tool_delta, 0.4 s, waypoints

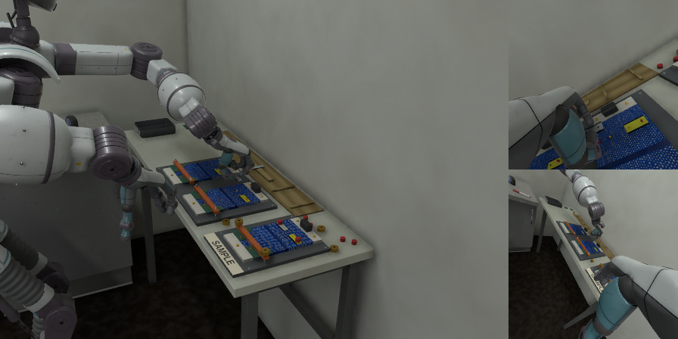R -242 630 1054, 0 100 0, 49 0 87, 119, tips 21 -14 152, 30 130 154, 6 130 155. L -45 777 1597, 1 100 4, -85 3 -52, 2, tips 24 -42 133, 26 -76 135, 9 -54 91. Base. Camera 824, 1 42 91, 100 -2 0

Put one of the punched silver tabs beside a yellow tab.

R500500500t500500500i500500500m500500500 L507509525500499500498t500499499i500502499m500500498 B500500500
